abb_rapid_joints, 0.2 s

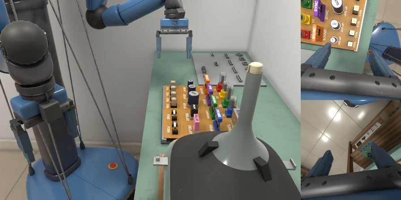R joints 17 -9 121 0 -113 -9, 357 -301 862, 0 0 -100, 14 99 0, 94. L joints 16 -12 128 20 -110 112, 371 225 896, 17 -28 -94, -87 -50 -1, 94. Torso joints 698. Base. Camera 782 -547 1221, -48 72 -51, 84 55 -2
T_ROB_R: MoveAbsJ [17.4,-8.6,121.1,0.3,-112.6,-9.0], vmax, fine, tool0;
T_ROB_R: g_MoveTo 94.0;
T_ROB_L: MoveAbsJ [16.1,-11.9,128.2,19.9,-110.0,111.8], vmax, fine, tool0;
T_ROB_L: g_MoveTo 94.0;
Set_torso [697.9];
Set_base [0.0,0.0,0.0];

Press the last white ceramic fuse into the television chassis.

T_ROB_R: MoveAbsJ [17.4,-8.5,121.0,0.2,-112.5,-9.0], vmax, fine, tool0;
T_ROB_L: MoveAbsJ [18.9,-12.4,127.8,18.9,-110.7,108.5], vmax, fine, tool0;
Set_base [0.1,0.0,0.0];
